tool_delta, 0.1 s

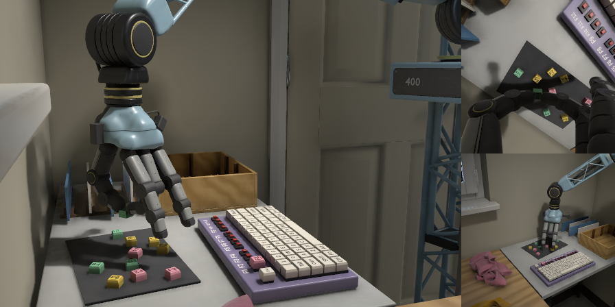R -174 238 760, -2 100 0, 84 2 -54, 10, tips 0 -19 158, 30 104 172, 0 15 160, -30 99 175. Base. Camera 306, 0 18 98, 100 0 0

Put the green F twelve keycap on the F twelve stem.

R522510499501501539490t500505497i500498501m500491496r500497501 B500500500
